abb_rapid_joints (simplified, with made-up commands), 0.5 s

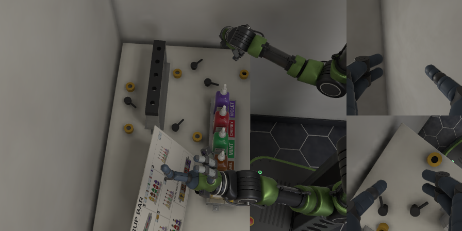R joints 13 -6 102 -30 -61 -154, 451 -386 140, -9 -22 -97, -80 59 -6, 53, tips 0 -35 146, 12 35 147, -12 35 147. L joints 15 -18 142 0 -12 0, 462 323 691, 45 12 88, 85 23 -47, 63, tips 0 41 146, 12 -40 147, -12 -40 146. Torso joints 793. Base. Camera 393 579 1548, 13 -39 -91, -96 -29 -1
T_ROB_R: MoveAbsJ [12.8,-6.5,102.1,-29.8,-60.6,-154.2], v10, fine, tool0;
T_ROB_R: g_MoveTo 53.0;
T_ROB_R: Set_thumb [0.0,-35.4,145.8];
T_ROB_R: Set_index [11.5,34.7,146.6];
T_ROB_R: Set_middle [-11.5,34.7,146.5];
T_ROB_L: MoveAbsJ [15.0,-17.7,142.0,-0.4,-12.2,0.5], v10, fine, tool0;
T_ROB_L: g_MoveTo 63.5;
T_ROB_L: Set_thumb [0.0,40.7,145.8];
T_ROB_L: Set_index [11.5,-40.0,146.6];
T_ROB_L: Set_middle [-11.5,-39.7,146.5];
Set_torso [792.9];
Set_base [0.0,0.0,0.0];

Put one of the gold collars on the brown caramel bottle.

T_ROB_R: MoveAbsJ [22.9,-15.8,101.4,-13.4,-50.0,-158.4], v200, fine, tool0;
T_ROB_R: g_MoveTo 49.5;
T_ROB_R: Set_thumb [0.0,-33.6,145.4];
T_ROB_R: Set_index [11.5,33.4,146.6];
T_ROB_R: Set_middle [-11.5,32.4,146.5];
T_ROB_L: MoveAbsJ [14.9,-17.6,141.9,-0.5,-12.2,0.5], v10, fine, tool0;
T_ROB_L: Set_index [11.5,-39.7,146.6];
T_ROB_L: Set_middle [-11.5,-39.4,146.4];
Set_base [-0.1,0.0,0.0];
